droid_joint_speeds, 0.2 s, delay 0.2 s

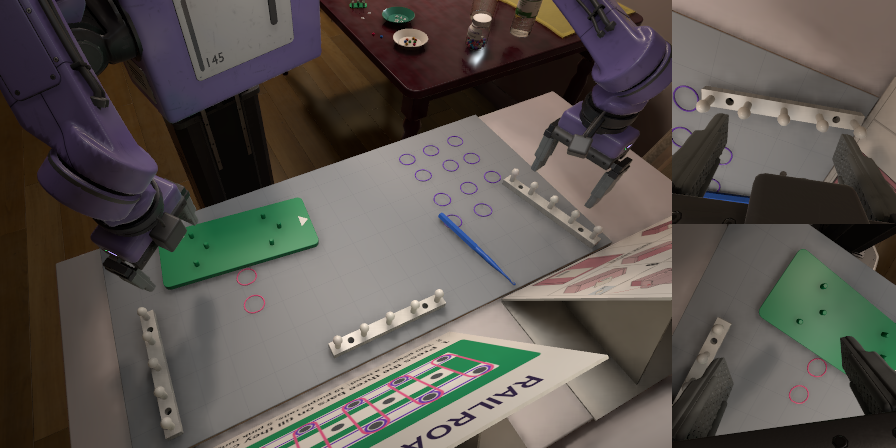R joints 165 6 -8 123 17 -67 -16, 360 -288 142, -26 8 -96, -42 89 19, 94. L joints 105 38 64 68 -44 -95 141, 620 289 90, 0 -1 -100, 100 -5 0, 94. Torso joints 728. Base. Camera 760 -313 612, -48 38 -79, 64 77 -1

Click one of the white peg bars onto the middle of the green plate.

[-0.17, 0.93, 0.38, -0.14, -1.00, -0.30, -0.05, 0.00, 0.00, 0.00, 0.00, 0.00, 0.00, 0.00, 0.00, 0.00, 0.000, 0.000, 0.000, 0.00]
